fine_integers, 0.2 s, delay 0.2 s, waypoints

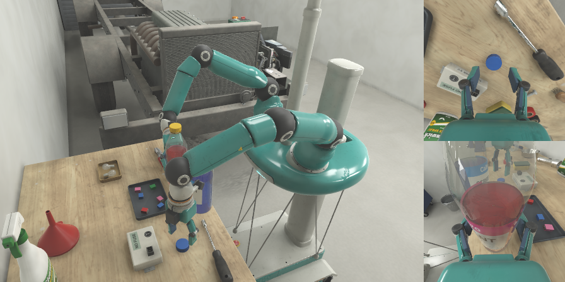R 557 29 89, 13 94 -31, 99 -14 0, 75. L 630 301 60, 0 1 -100, -57 82 1, 60. Camera 787 841 759, -34 -76 -56, -92 39 3
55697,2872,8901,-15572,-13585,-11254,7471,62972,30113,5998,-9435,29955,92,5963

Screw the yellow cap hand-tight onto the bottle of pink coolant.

55668,2943,8849,-15555,-13623,-11362,9584,62961,30087,5244,-9433,29949,87,5964
